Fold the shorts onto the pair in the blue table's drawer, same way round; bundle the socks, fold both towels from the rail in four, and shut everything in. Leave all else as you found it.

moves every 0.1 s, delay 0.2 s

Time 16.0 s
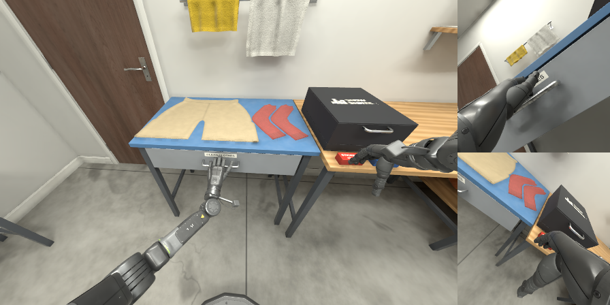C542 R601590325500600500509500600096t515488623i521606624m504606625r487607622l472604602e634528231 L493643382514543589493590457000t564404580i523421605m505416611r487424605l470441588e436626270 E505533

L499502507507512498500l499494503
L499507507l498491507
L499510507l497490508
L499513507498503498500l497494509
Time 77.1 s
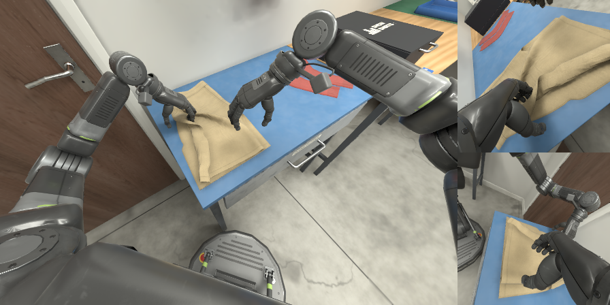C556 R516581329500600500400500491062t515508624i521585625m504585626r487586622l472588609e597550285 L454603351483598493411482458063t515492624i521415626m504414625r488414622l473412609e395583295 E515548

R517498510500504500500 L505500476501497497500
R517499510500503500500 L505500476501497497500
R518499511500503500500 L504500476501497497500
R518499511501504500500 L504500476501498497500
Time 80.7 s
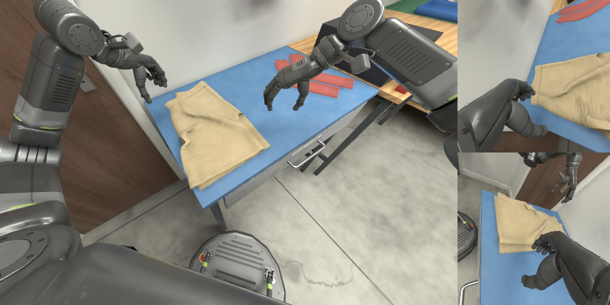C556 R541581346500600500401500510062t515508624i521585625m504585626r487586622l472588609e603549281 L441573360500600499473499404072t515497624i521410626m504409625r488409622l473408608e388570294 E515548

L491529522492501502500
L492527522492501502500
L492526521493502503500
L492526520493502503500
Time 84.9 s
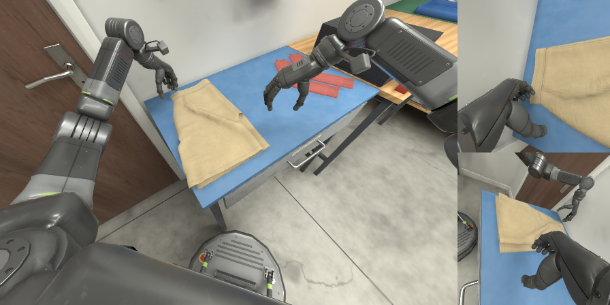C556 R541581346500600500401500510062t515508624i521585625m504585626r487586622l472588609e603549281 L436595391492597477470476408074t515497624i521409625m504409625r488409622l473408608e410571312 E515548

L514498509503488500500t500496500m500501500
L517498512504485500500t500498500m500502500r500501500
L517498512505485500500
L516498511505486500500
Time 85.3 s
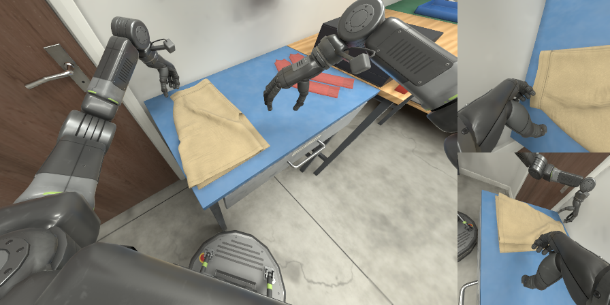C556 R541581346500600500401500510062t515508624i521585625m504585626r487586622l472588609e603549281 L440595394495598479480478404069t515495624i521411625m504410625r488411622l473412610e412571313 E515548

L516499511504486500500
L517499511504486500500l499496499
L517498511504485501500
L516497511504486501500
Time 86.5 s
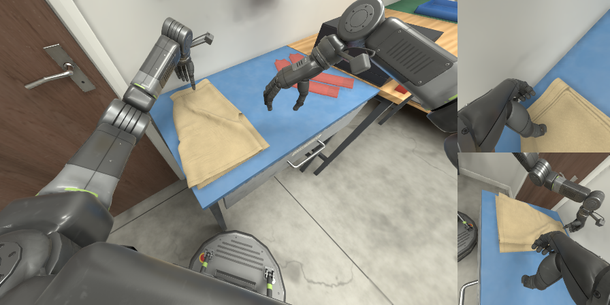C556 R541581346500600500401500510062t515508624i521585625m504585626r487586622l472588609e603549281 L457598410502600494538494408069t515495624i521412625m504411625r488411622l473409609e433570320 E515548

L503511506501493501500
L502509503
L501506500
L500505498
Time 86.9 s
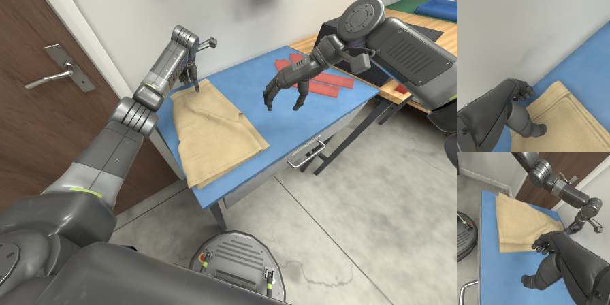C556 R541581346500600500401500510062t515508624i521585625m504585626r487586622l472588609e603549281 L459603413502600495548494413069t515495624i521412625m504411625r488411622l473409609e438569321 E515548

L500505498
L500505499
L500504499
L500504499
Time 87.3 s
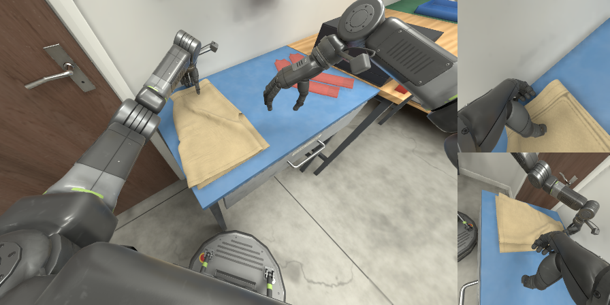C556 R541581346500600500401500510062t515508624i521585625m504585626r487586622l472588609e603549281 L459606413502600495548495412069t515495624i521412625m504411625r488411622l473409609e439571321 E515548

L500504499
L500503498
hold
hold
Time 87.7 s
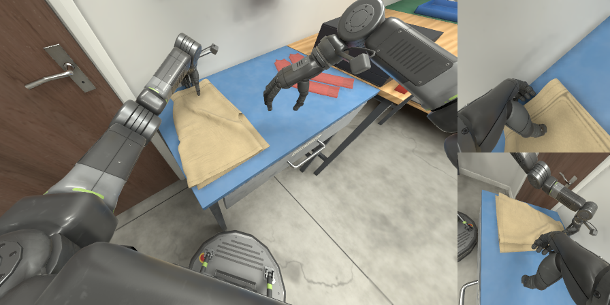C556 R541581346500600500401500510062t515508624i521585625m504585626r487586622l472588609e603549281 L459608414502600496548495412069t515495624i521412625m504412625r488411622l473409609e439571321 E515548

Lt500498500i500502500m501502500r500502500l500502501
Lt500495500i500503500r500507500l500507501
Lt501489500i500507500m500503500
Lt501479498i500512500m500506500r500505500
Lt502472496i500516499m500509500r500503500l500502499
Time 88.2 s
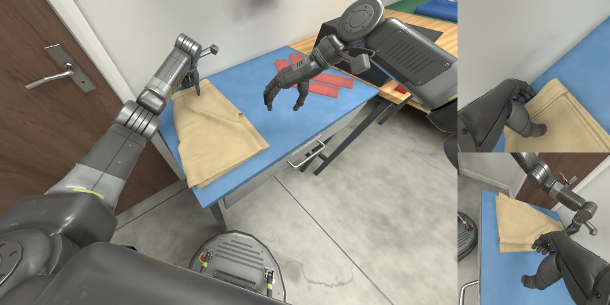C556 R541581346500600500401500510062t515508624i521585625m504585626r487586622l472588609e603549281 L459608414502600496548496412068t515495624i521412625m504412625r488412622l473410609e439572321 E515548

Lt500503500i500499500m500502500r500498500l500498500
Lt500514501i500493501m500498501l500497500
Lt499519501i500490501
Lt500514500i500493500
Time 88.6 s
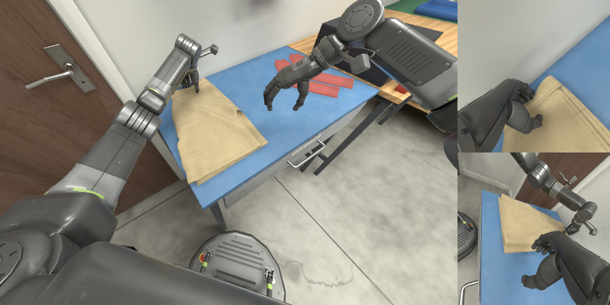C556 R541581346500600500401500510062t515508624i521585625m504585626r487586622l472588609e603549281 L459608413502600496548495412039t516476623i521424625m504419625r488418622l473416609e439572321 E515548

Li500494500m500498500
Lt500499500i500499500m500501500r500503500l500502500
Lt500489500i500505500m500502500r500506500l500506500
Lt501477498i500511499m500505499
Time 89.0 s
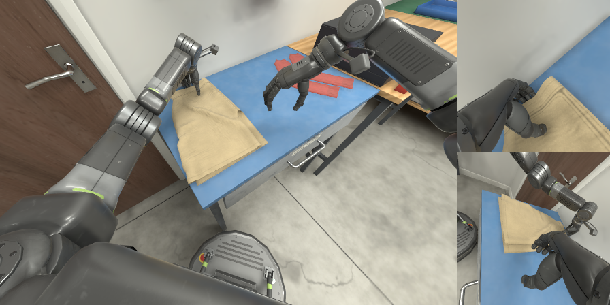C556 R541581346500600500401500510062t515508624i521585625m504585626r487586622l472588609e603549281 L459608414502600496548495412065t515495624i521415625m504417625r488416622l473414609e439572321 E515548

Lt502468495i500517498m500508499
Lt502472494i500517498m500509499r500505500l500504500
Lt501484497m500508500r500508500l500507500
Lt500495499i500505500m500506500r500508500l500508500
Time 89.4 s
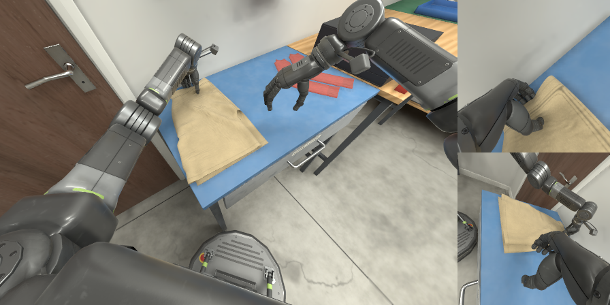C556 R541581346500600500401500510062t515508624i521585625m504585626r487586622l472588609e603549281 L459608414502600496548495412046t515481624i521421625m504420625r488421622l473419610e439572321 E515548

Lt500504501i500500501m500502500r500504500l500504500
Lt499512503i500494501m500497501r500498500l500498500
Lt499517503i500490501m500495501r500495500l500494500
Lt499516503i500490501m500495501
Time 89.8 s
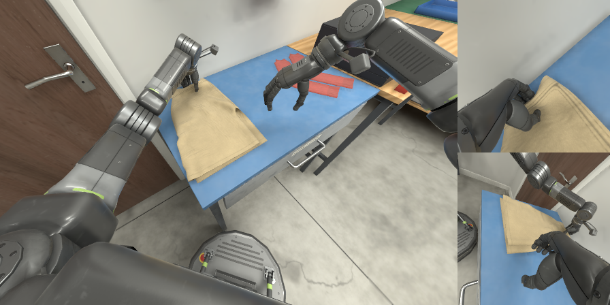C556 R541581346500600500401500510062t515508624i521585625m504585626r487586622l472588609e603549281 L459608413502600496548495412019t516465621i521434624m504429624r488429622l473427610e439572321 E515548

Lt499514502i500493501m500496501
Lt500510501i500495501
Lt500508500
Lt500501500i500501500m500502500r500502499l500501500
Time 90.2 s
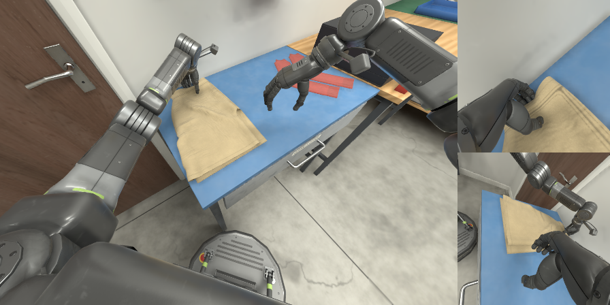C556 R541581346500600500401500510062t515508624i521585625m504585626r487586622l472588609e603549281 L459608414502600496548495412042t515481624i521425625m504424625r488424622l473422610e439572321 E515548

Lt501492500i500502500m500502500r500505499l500506500
Lt501483498i500507499m500504499
Lt502476495i500511498m500505498
Lt502476494i500512498m500506499r500503500l500502500
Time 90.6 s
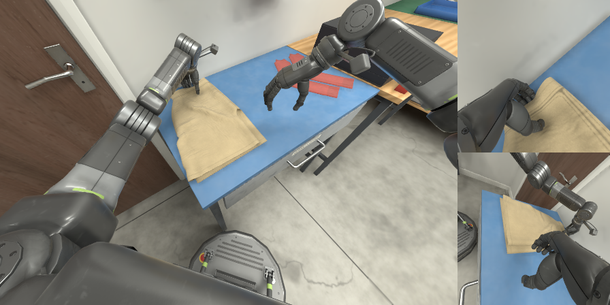C556 R541581346500600500401500510062t515508624i521585625m504585626r487586622l472588609e603549281 L459608414502600496548495412045t515484624i521424625m504425625r488426621l472423610e439572321 E515548

Lt501485496m500506500r500504500l500503500
Li500505499m500505500r500505500l500504500
Lt500497500i500503500r500505500l500505500
Li500503500m500503500r500505500l500504500
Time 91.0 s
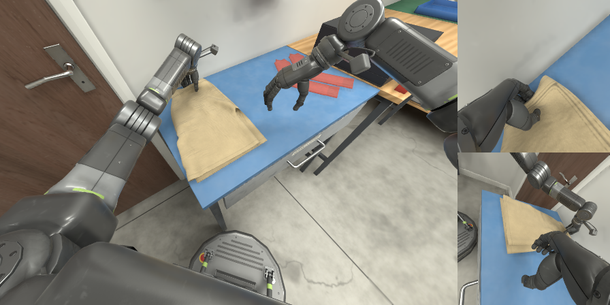C556 R541581346500600500401500510062t515508624i521585625m504585626r487586622l472588609e603549281 L459608413502600495548495412015t516462621i521435624m504431624r488430621l472428610e439572321 E515548

Lt500496500i500504500m500503500r500504500l500504500
Lt500494498i500505499m500504499r500504500
Lt501489496i500508498m500505499r500504500l500503500
Lt501486495i500509498m500505499l500503500
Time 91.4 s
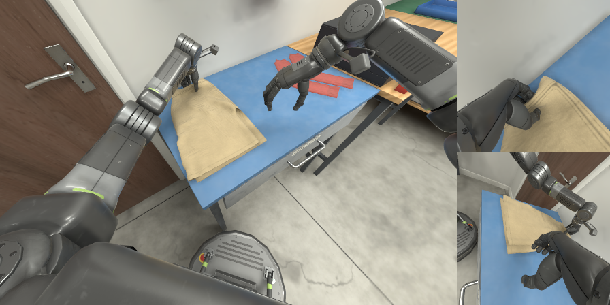C556 R541581346500600500401500510062t515508624i521585625m504585626r487586622l472588609e603549281 L459608413502600495548495412012t516462622i521436624m504434624r487435621l472434610e439572321 E515548

Lt502482493i499511497m500506499
Lt502480491i499512496m500506498r500502500
L499501499500499500500t502478490i499514495m500507497r500503500l500502500
Lt502477489m501507497r500503500
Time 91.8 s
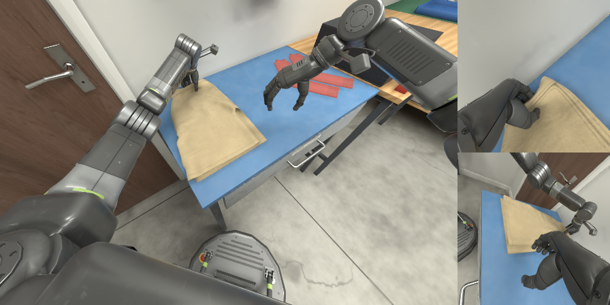C556 R541581346500600500401500510062t515508624i521585625m504585626r487586622l472588609e603549281 L459608413502600495548495412008t516461621i521439624m504437624r487438622l472437610e439572321 E515548

hold
Li500515495m501507498r500502500l500502500
hold
Lt502477489i499516495r500502500
Li499516494m500507497l500501500
Lt502476489m500508497r500502499
Ll500501500
Li499517494r500502500
Lt502475488l500502500
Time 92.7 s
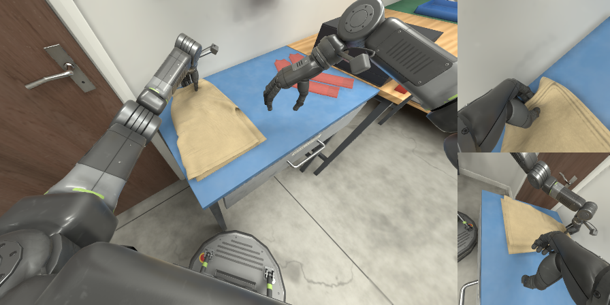C556 R541581346500600500401500510062t515508624i521585625m504585626r487586622l472588609e603549281 L459608414502600496548495413005t517459622i521439625m504440624r487442622l473441610e439572321 E515548

Lm500508497r500502500
hold
Lm500509497
Li499518493r500502499
hold
Lt503474487
Ll500501500
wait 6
L500497497500500500500
L500492496501500501500
L500487497i498519493m501509496e496494501
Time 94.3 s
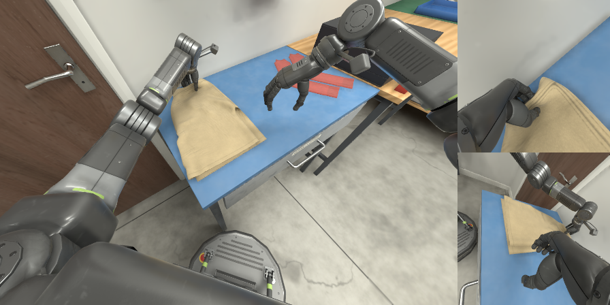C556 R541581346500600500401500510062t515508624i521585625m504585626r487586622l472588609e603549281 L459607414502600496548495413004t517459622i522439625m503440625r487444622l473443610e439572321 E515548

L501485497501500501500
L502483497r500502500
L502484496502500501500
L503479494503501501500t503474487l499501499
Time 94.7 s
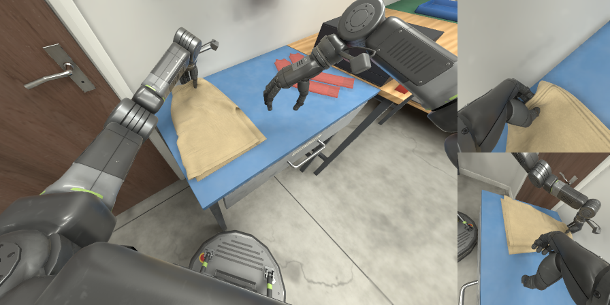C556 R541581346500600500401500510062t515508624i521585625m504585626r487586622l472588609e603549281 L459603412501600497548497412004t516458622i520439626m504441625r487444621l473443610e437570321 E515548

L504476492503502501500
L505473491503503501500
L506473490503503502500i500520492
L506473490504503502500
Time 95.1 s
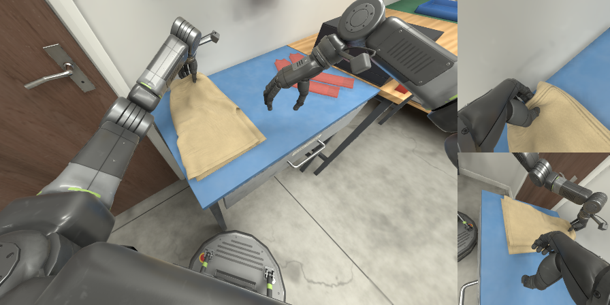C556 R541581346500600500401500510062t515508624i521585625m504585626r487586622l472588609e603549281 L460594410500600501546501411004t516458622i520439626m504441625r487445622l473444609e435569321 E515548

L507473490504503502500
L508474488504504502500
L509474485504504502500
L510475484504504502500
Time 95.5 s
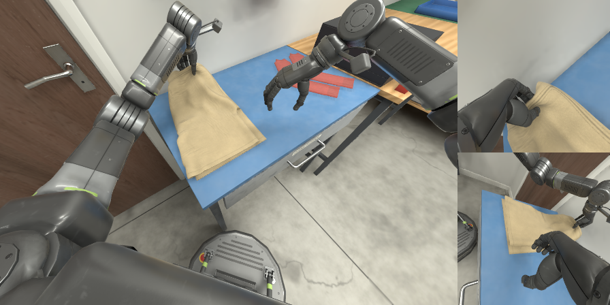C556 R541581346500600500401500510062t515508624i521585625m504585626r487586622l472588609e603549281 L463583407497600507542508410004t517458622i520438626m504441625r487445622l472444609e433568321 E515548

L511475484504504502500
L511476484504503502500
L509477485504503501500e497493501
L506485490
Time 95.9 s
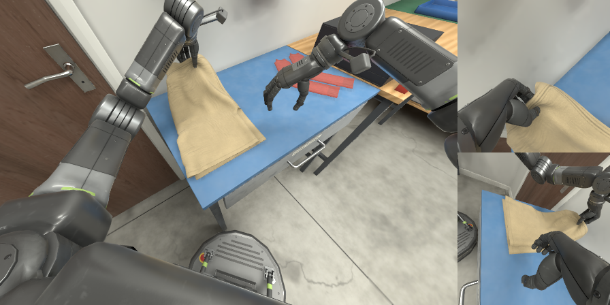C556 R541581346500600500401500510062t515508624i521585625m504585626r487586622l472588609e603549281 L467573401495599513536514408003t517458622i520438626m504441625r487445622l472444609e431567321 E515548

hold
hold
hold
hold
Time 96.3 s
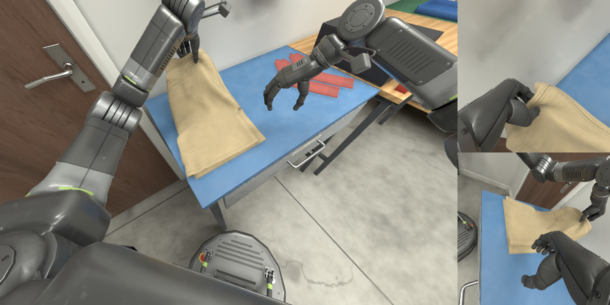C556 R541581346500600500401500510062t515508624i521585625m504585626r487586622l472588609e603549281 L469569398494599516534517408003t517458622i520438626m504441625r487445622l472444609e429565321 E515548

hold
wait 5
B500496503
B500487508
L502498498500500501500 B500477515
